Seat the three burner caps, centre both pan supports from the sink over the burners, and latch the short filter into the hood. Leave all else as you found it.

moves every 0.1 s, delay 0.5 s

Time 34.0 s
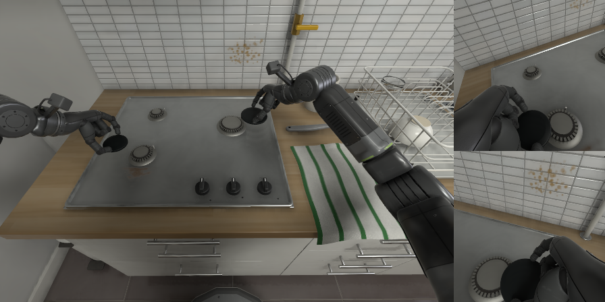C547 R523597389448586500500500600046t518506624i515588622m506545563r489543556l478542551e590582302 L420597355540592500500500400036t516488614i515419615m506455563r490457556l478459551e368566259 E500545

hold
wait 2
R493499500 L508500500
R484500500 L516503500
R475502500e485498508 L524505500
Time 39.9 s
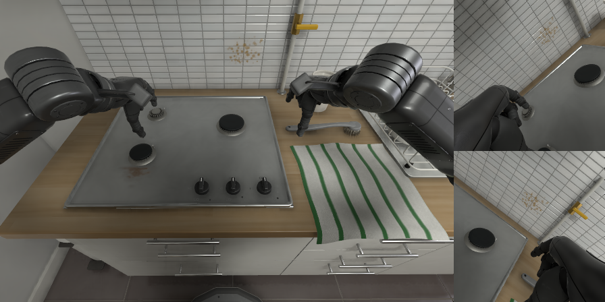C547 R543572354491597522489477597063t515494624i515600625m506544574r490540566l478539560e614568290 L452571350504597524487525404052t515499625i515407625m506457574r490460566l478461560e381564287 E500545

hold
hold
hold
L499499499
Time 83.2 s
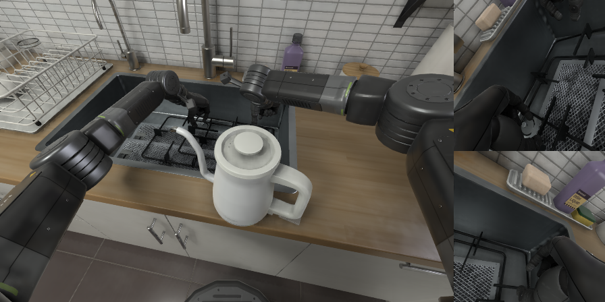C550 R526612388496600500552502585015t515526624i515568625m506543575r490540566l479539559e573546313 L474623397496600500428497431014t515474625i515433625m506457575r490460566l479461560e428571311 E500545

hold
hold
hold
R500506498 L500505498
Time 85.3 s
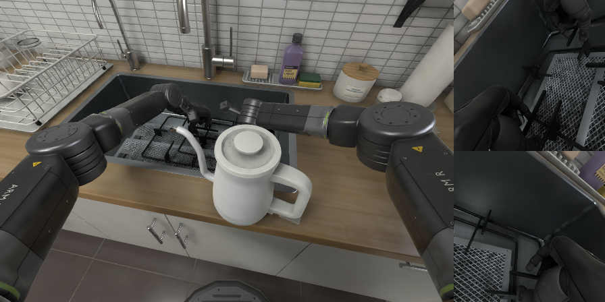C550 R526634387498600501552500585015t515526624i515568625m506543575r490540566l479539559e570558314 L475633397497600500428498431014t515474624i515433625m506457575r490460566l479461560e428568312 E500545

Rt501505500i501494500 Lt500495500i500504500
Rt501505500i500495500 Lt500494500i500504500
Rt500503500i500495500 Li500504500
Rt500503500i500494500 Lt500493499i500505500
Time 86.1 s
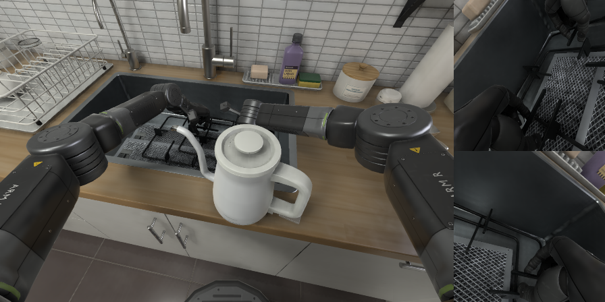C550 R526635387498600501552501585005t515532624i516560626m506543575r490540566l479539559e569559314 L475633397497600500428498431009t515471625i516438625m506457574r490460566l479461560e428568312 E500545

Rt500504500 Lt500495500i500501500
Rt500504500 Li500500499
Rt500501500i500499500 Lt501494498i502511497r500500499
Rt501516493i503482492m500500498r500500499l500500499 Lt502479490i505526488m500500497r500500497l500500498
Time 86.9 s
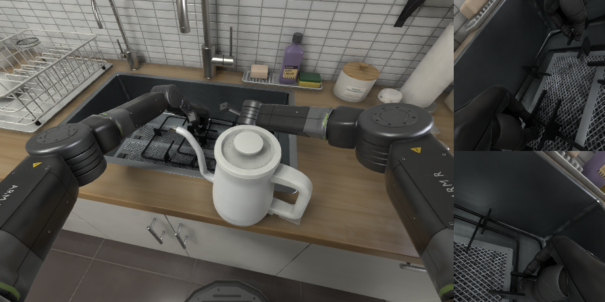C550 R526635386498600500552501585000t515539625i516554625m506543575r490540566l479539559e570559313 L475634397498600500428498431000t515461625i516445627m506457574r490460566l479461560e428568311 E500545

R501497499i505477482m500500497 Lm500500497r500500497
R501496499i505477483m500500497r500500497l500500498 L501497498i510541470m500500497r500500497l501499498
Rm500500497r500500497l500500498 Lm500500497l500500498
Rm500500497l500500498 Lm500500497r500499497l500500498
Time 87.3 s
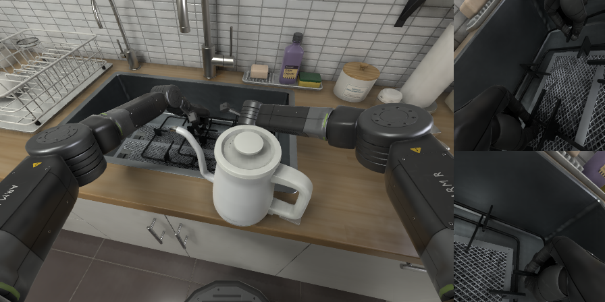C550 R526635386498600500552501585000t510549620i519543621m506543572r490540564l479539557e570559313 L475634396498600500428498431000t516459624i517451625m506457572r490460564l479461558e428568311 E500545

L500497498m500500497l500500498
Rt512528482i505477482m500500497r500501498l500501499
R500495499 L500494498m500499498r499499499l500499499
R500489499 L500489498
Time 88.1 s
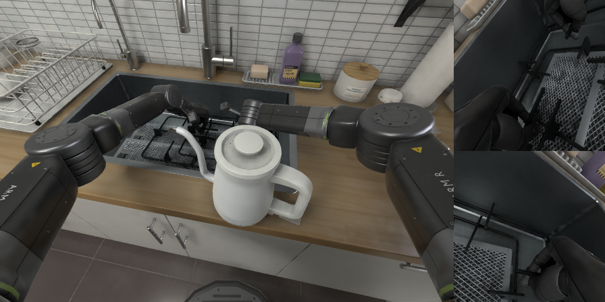C550 R527635386498600501552501585000t509552618i519539619m506545565r490540558l479540552e570558313 L475634396498600500428498431000t517457623i517450625m506457564r491459557l479460552e427568311 E500545

R495471488e505482500 L496473487500500499500
R495467485e505478500 L495468483
R493461481500500499500 L494462481
R492456478 L493458478
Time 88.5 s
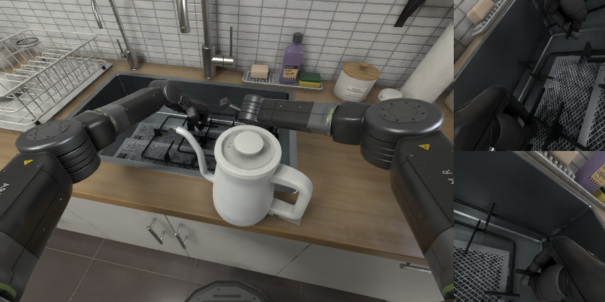C550 R527630386498600501552501585000t509552618i519538618m506545563r490541557l478541551e571556313 L475629396498600500428498431000t517457623i517449625m506456563r490458556l478459551e425565311 E500545

R493452477499499499500 L493454477499500499500e475475491
R494450477t514528481 L495451476e477474489
R498449478 L499451477e483475491
R506450480 L506451479500500499500e491477495
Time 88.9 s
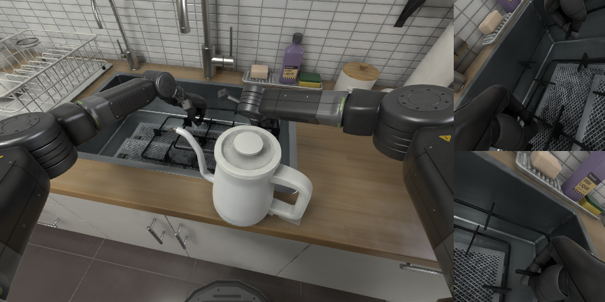C550 R525620382498600501552500585000t509552618i519538618m506545563r490543556l478542551e574549313 L473619392498600500428499431000t517457623i517449625m506455563r490457556l478459551e416560310 E500545

R515452483 L516454482e500478499
R524453487500499500500 L525453485e509477503
R530454489 L531454487499500500500e516476506
R533455490499498500500 L533455487499499500500
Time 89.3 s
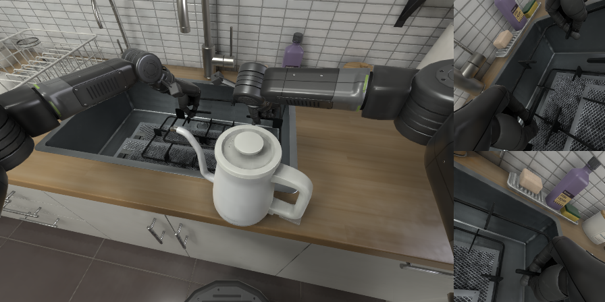C550 R522601373499600501552500586000t509552618i519538618m506545563r490543556l478542551e578539312 L471601383499600500428500430000t517457623i517449625m506455563r490457556l478459551e405550306 E500545

R533455490e527483480 L534456488
R533454491e524481479 L533454488500499500500
R529453489500498500500 L529455486
R522454486t515529480i505480485 L523455482501499500500
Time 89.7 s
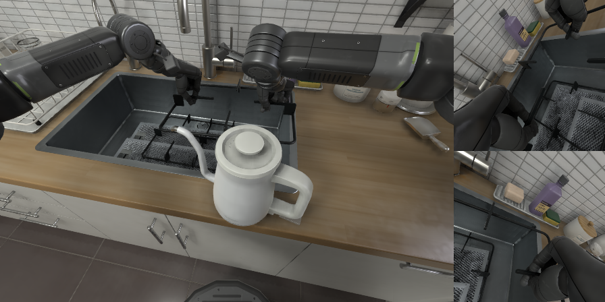C550 R528582367500600501551499586000t509552618i519538618m506545563r490543556l478542551e586528307 L476582376500600500429500430000t517457623i517449625m506455563r490457556l478459551e403540304 E500545

R513455483500496500500 L513455477501497500500
R503455481500494500500 L502456470500494500500
R494457480500492500500e501483489 L494458466500493500500e491473486
R489461479499492500500e497482492 L489462466500493500500e488475483
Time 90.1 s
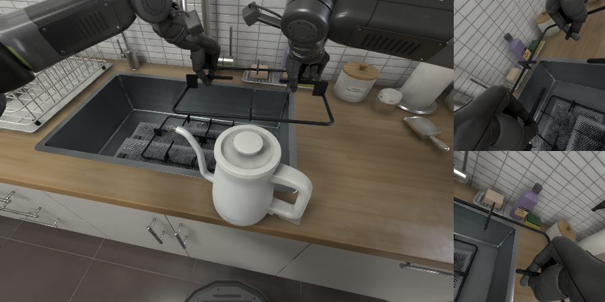C550 R541564363500600500550500587000t509552618i519538618m506545563r490543556l478542551e596521299 L489564372500600499430500429000t517457623i517449625m506455563r490457556l478459551e411530306 E500545

R487466481499493500500e495484494 L487467469500494500500e488479484
R488471484500494500500 L488472474499495500500
R490477487500495500500 L491478479499496500500
R493481490 L493482484500497500500
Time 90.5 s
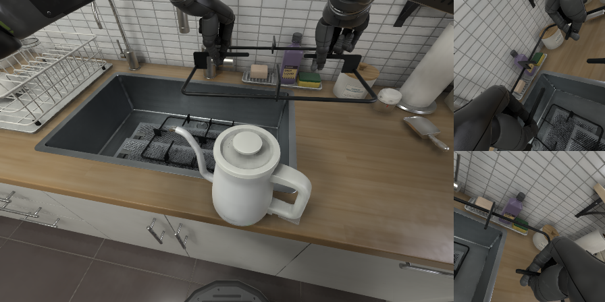C550 R547547357500600501546500589000t509552618i519538619m506545563r490543556l478542551e602515292 L495547363500600500433500425000t517457623i517449625m506455563r490457556l478459551e414520305 E500545

R495486493500498500500 L496488488500498500500
L498493494
hold
hold
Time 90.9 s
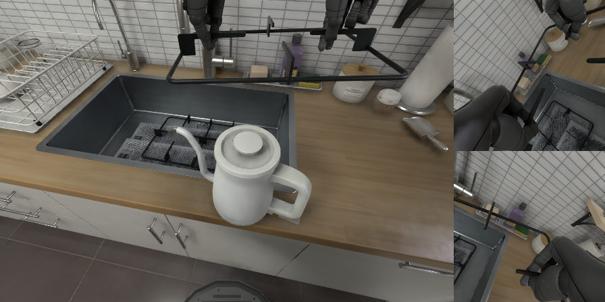C549 R544534350500600500537500593000t509552618i519538619m506545563r490543556l478542551e601509290 L491533351500600500441500420000t517457623i517449625m506455563r490457556l478459551e409511299 E500545

Ri504481486
B500503502
R499498498 B499512508
B499526518
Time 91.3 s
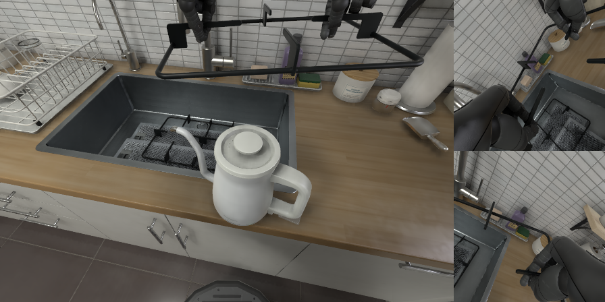C550 R542528347500600500534499594000t509552618i519538618m506545563r490543556l478542551e600507289 L489528346500600500444500417000t517457623i517450625m506455563r490457556l478459551e408509296 E500545

B498539528
Rt516529479 B497550536
B495558541
B495562544
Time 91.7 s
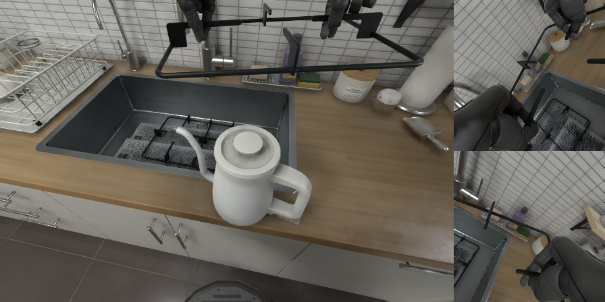C550 R542529347500600500534500594000t509552618i519538619m506545563r490543556l478542551e599507289 L489528346500600500444500417000t517457623i517450625m506455563r490457556l478459551e407509296 E500545

R502497497500500501500 B495562544
B495558541
B496550535
R502499499 B497540529
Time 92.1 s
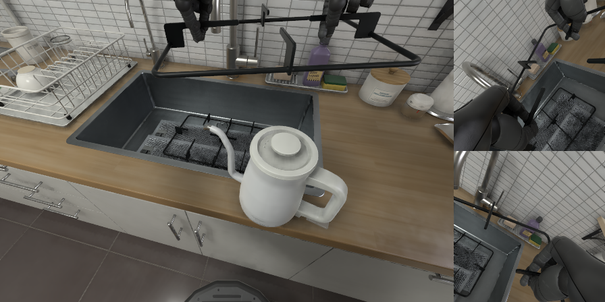C550 R540529347500600500534500594000t509552618i519538619m506545563r490543556l478542551e597506289 L487529346500600500444500417000t517457623i517449625m506455563r490457556l478459551e405509295 E500545

B498529521
B499514511
B501505503
B503503500
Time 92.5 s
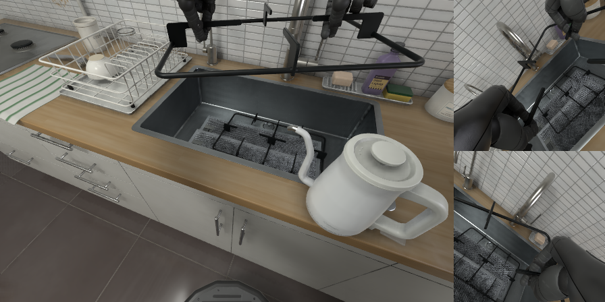C550 R542528347500600500534500594000t510552618i519538619m506545563r490543556l478542551e601507288 L489528346501600500444500417000t517457623i517449625m506455563r490457556l478459551e409509296 E500545

B505507500
B508511501
B511516501
B513520501
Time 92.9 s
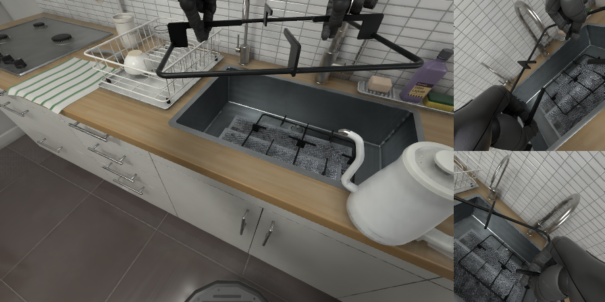C550 R542528347501600500534500594000t510552618i519538619m506545563r490543556l478542551e603507289 L490528346501600500444500417000t517457623i517450625m506455563r490457556l478459551e410509296 E500545

B515524502
B517527502
Rt516530479i504481487 B520530502
B523534502
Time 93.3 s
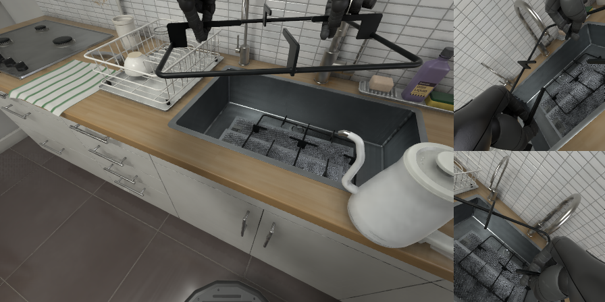C549 R542529347499600500534500594000t510552618i519538619m506545563r490543556l478542551e598507289 L489528346500600500444500417000t517457623i517449625m506455563r490457556l478459551e406509297 E500545

B525538503
B526541503
Rt517530478i505480485 B528544504
B530546504
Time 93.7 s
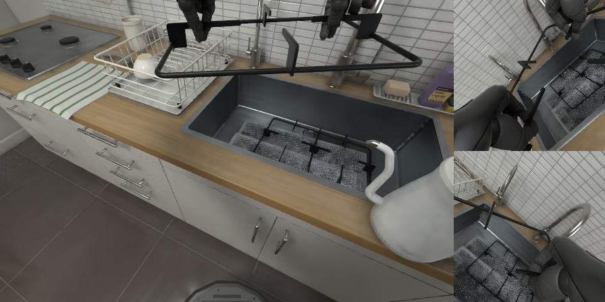C550 R542529347500600500534500594000t510552618i519538619m506545563r490543556l478542551e600507289 L489529346500600500444500417000t517457623i517449625m506455563r490457556l478459551e407509296 E500545

B532549504
Ri504481487 B534552504
B535554504
B537557504
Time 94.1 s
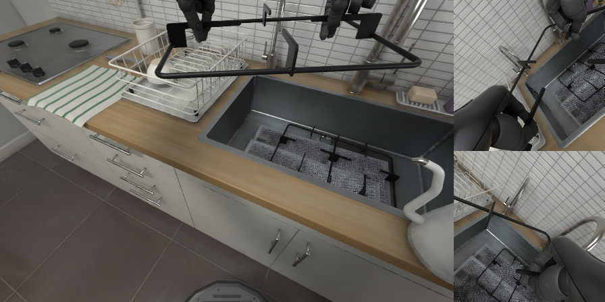C550 R541529347500600500534500594000t510552618i519539619m506545563r490543556l478542551e599507289 L489529347500600500444500417000t517457623i517449625m506455563r490457556l478459551e407509296 E500545

B538558504
B540561505
B540561505
B541564505
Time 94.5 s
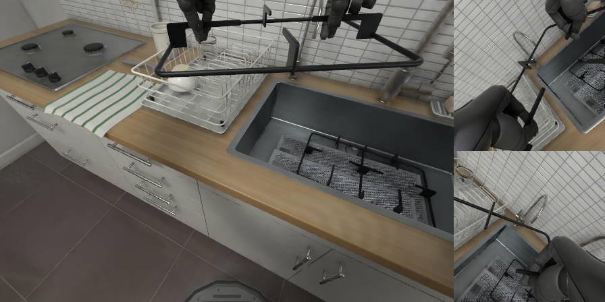C550 R542529347500600500534500594000t510552618i519538619m506545563r490543556l478542551e600507289 L489529346500600500444500417000t517457623i517449625m506455563r490457556l478459551e407509296 E500545

B542564505
B542566505
B543566505
B543566505
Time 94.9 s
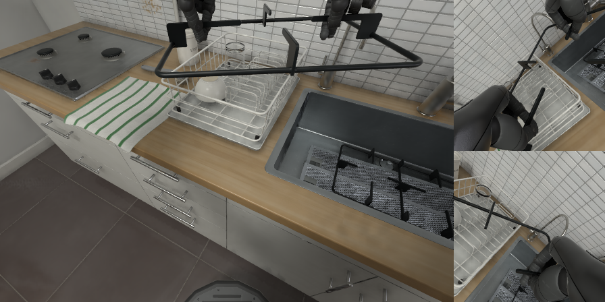C550 R542529347500600500534500594000t510552618i519539619m506545563r490543556l478542551e597507291 L489528346500600500444500417000t516457623i517449625m506455563r490457556l478459551e404509298 E500545

B543566505
B543567505
B543566505
B543566505
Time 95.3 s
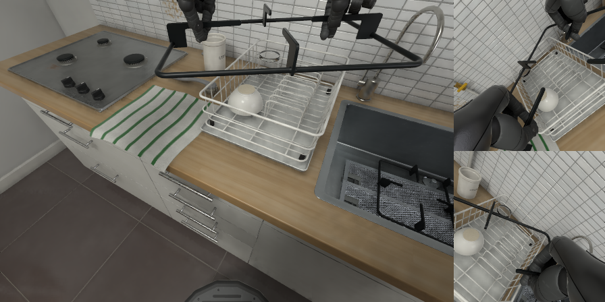C549 R542529347500600500534500594000t510552618i519539619m506545563r490543556l478542551e600507289 L489528346500600500444500417000t516457623i517450625m506455563r490457556l478459551e407509296 E500545

B542566505
B541564505
B541562505
B541562505
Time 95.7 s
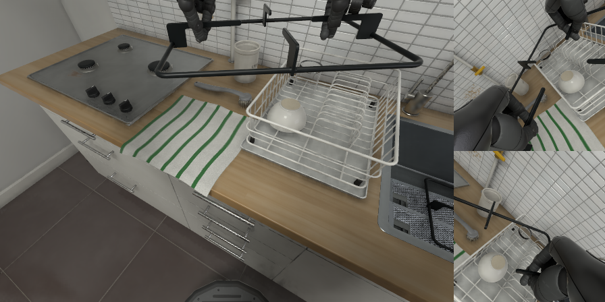C550 R542529347500600500534500594000t510552618i519539619m506545563r490543556l478542551e600507289 L489529346500600500444500417000t516457623i517449625m506455563r490457556l478459551e408509296 E500545

B539560505
Rt518530478i505480486 B537558504
B536556504
B534553504
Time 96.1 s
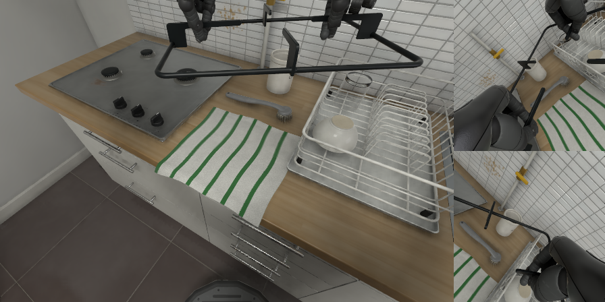C550 R542529347500600500534500594000t510552618i519539619m506545563r490543556l478542551e597507291 L489529346501600500444500417000t516457623i517449625m506455563r490457556l478459551e405509298 E500545

L502498497 B534552504
B532549504
R499498500 B530546504
B528543504
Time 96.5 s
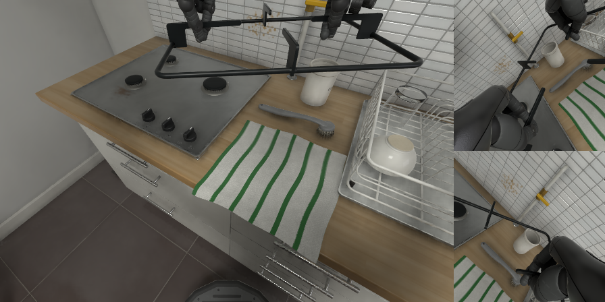C550 R542529347500600500534500594000t510552618i519539619m506545563r490543556l478542551e600507289 L489529346500600500444500417000t516457623i517449625m506455563r490457556l478459551e408509296 E500545

B526540503
B524537503
B522534502
B520530502
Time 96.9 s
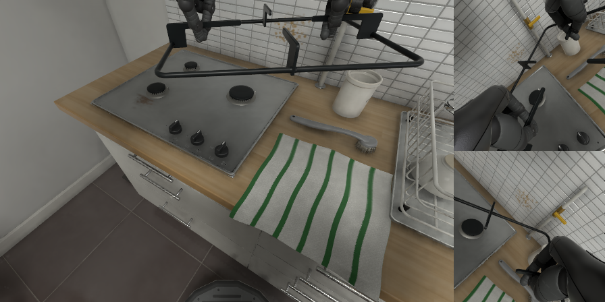C550 R542529347500600500534500594000t510552618i519539619m506545563r490543556l478542551e600507289 L489529346501600500444500417000t516457623i517449625m506455563r490457556l478459551e408509296 E500545

B518527502
B515523502
B513519501
Rt518531477i504481487 B510515501
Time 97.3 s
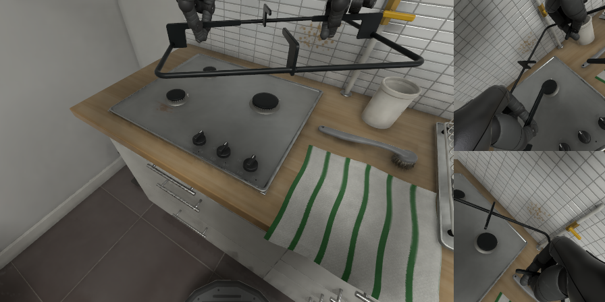C550 R542529347500600500534500594000t510552618i519539619m506545563r490543556l478542551e598507290 L489529346501600500444500417000t516457623i517449625m506455563r490457556l478459551e406509297 E500545

B508512501
B505508501
hold
Rt519531477i505480486
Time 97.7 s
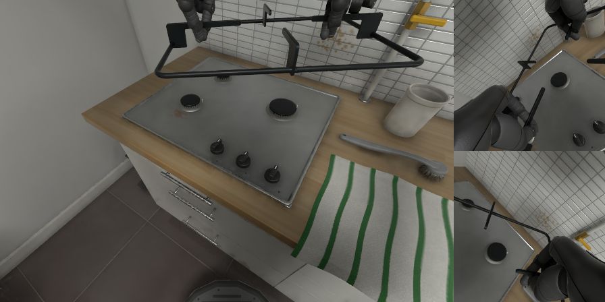C550 R542529347500600500534500594000t510552618i519539619m506545563r490543556l478542551e600507288 L489529346501600500444500417000t516457623i517449625m506455563r490457556l478459551e408509296 E500545

hold
hold
hold
hold
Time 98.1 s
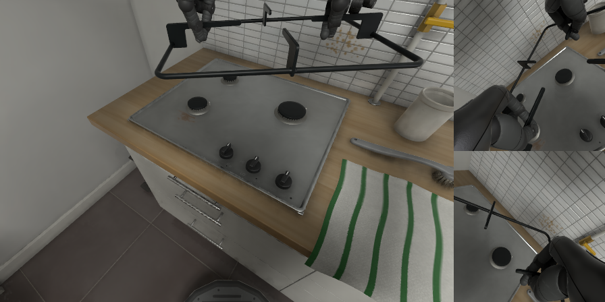C550 R542529347500600500534500594000t510552618i519539619m506545563r490543556l478542551e600507289 L489529346501600500444500417000t516457623i517449625m506455563r490457556l478459551e408509296 E500545

hold
hold
hold
R503503504500497500500 L503502499500498501500
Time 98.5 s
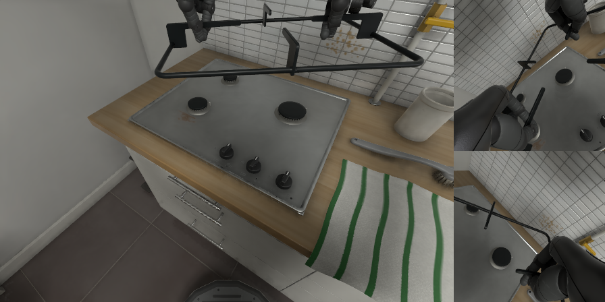C550 R542529347500600500534500594000t510552618i519539619m506545563r490543556l478542551e600507289 L489528346500600500444500417000t516457623i517449625m506455563r490457556l478459551e407509296 E500545

R506508510500494501500 L507508500501495501500
R510515517501491501500 L512514501501492501500
R512520522501488502500 L516518501501489501500
R514526527501485502500 L520523501501485502500
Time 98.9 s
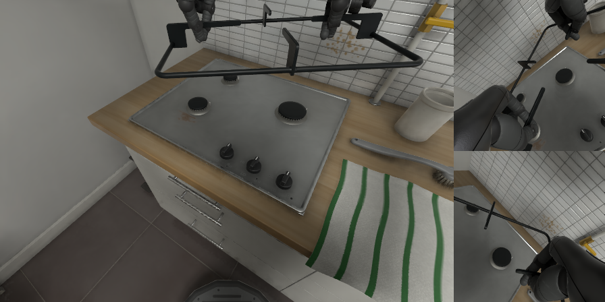C550 R542529347500600500534500594000t510552618i519539619m506545563r490543556l478542551e600507289 L489529346500600500444500417000t516457623i517449625m506455563r490457556l478459551e408509296 E500545

R515530532501483502500 L523527501501483502500
R515531534502481502500 L526529501502482502500
R514532535502481503500e511526502 L527531502502481502500e538493509
R513533534502480503500e507526504 L529531502502480503500
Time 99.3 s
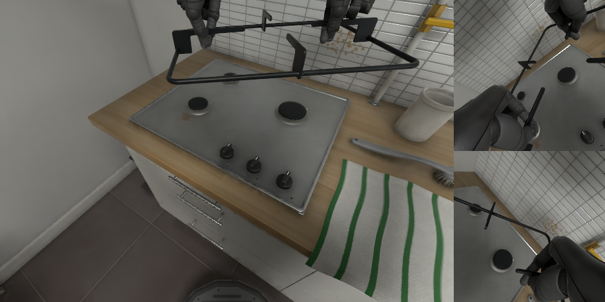C550 R544532351500600500526500596000t510552618i519539619m506545563r490543556l478542551e603511290 L491532347500600500449500414000t516457623i517449625m506455563r490457556l478459551e410509297 E500545

R512532533502480503500e503526507 L529530503501480503500
R511533534502480502500e498524509 L531531504501481502500
R510531533502481502500 L531530505502481502500
R508532532502481502500 L532531505502481502500e555520511
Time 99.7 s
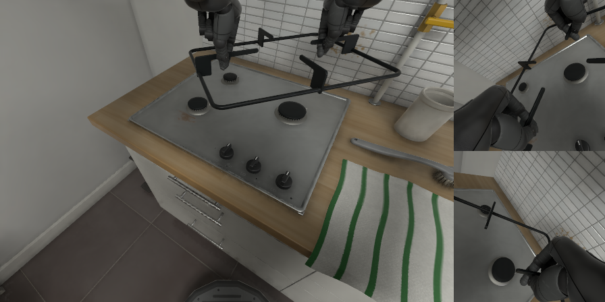C550 R550545364497600501504499600000t510552618i519539619m506545563r490543556l478542551e608522291 L500543348497600501470500405000t516457623i517450625m506455563r490457556l478459551e418507300 E500545

R507533531502481503500 L532533506502481502500e555536514
R506536529501483503500 L530536509501484502500e549548514
R506538527501486502500 L526538512501487501500
R505535522501490501500 L520536512501490501500
